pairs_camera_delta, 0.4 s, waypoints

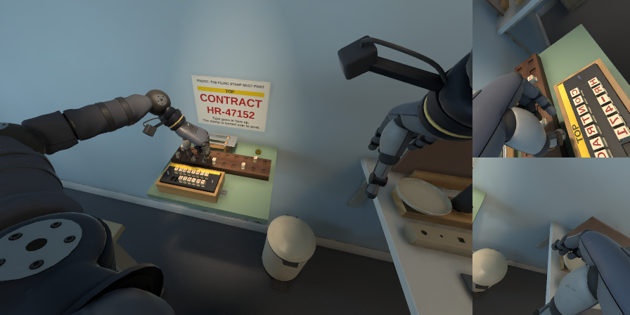R 227 13 310, 0 73 69, 52 -59 62, 96, tips 15 -12 123, 21 106 124, 4 106 125, -13 107 122, -28 104 102. L -130 6 662, -1 73 68, -99 -11 10, 11, tips 15 -28 125, 15 -65 126, 7 -43 74, -10 -40 66, -21 -39 60. Camera 1350, 0 -73 -69

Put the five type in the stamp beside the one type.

R: position x=+0 y=+0 z=+0 | L: position x=+22 y=-15 z=+16 rotation rx=+0.6 ry=-27.9 rz=-26.8 grip=+1 thumb thumb_x=+0 thumb_y=+0 thumb_z=+0 index index_x=+0 index_y=+0 index_z=+0 middle middle_x=+0 middle_y=+0 middle_z=+0 ring ring_x=+0 ring_y=+0 ring_z=+0 little little_x=+0 little_y=+0 little_z=+0
